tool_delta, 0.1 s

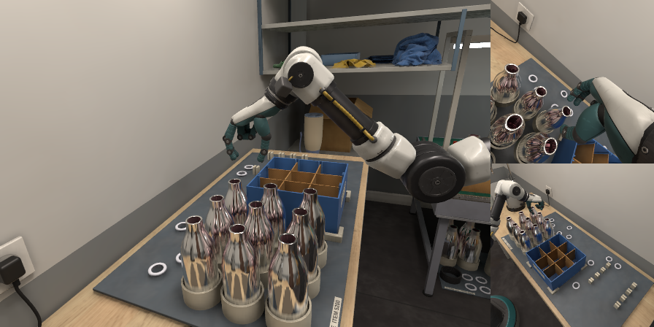R -7 222 634, -8 100 3, -95 -8 29, 46, tips 15 16 124, 24 77 125, 6 77 125, -10 40 66, -22 40 59. Base. Camera 1409, -2 36 93, 100 5 0

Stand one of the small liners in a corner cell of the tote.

R497505494499500503501t500500500i500501500m500501500r500500500l500500500 B500500500
